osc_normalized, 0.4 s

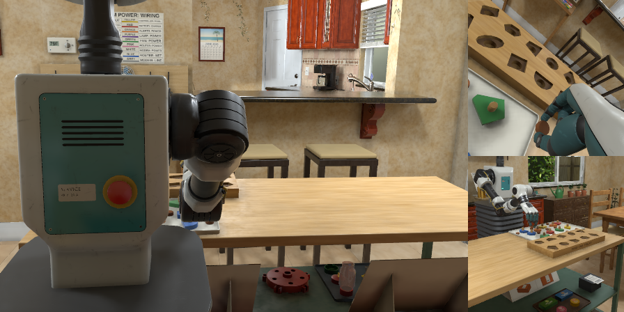R 663 -218 96, 0 0 -100, 100 -2 0, 9, tips 15 29 124, 16 62 126, 6 45 65, -10 41 58, -21 41 53. Base. Camera -712 -109 461, 97 -13 -21, -13 -99 2

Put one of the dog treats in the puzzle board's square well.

[0.000, 0.001, 0.022, 0.000, 0.000, 0.000, 1.00, 0.000, 0.000, 0.000, 0.000, 0.000, 0.000, 0.000, 0.000, 0.000, 0.000, 0.000, 0.000, 0.000, 0.000, 0.000, 0.000, -0.003, 0.001]
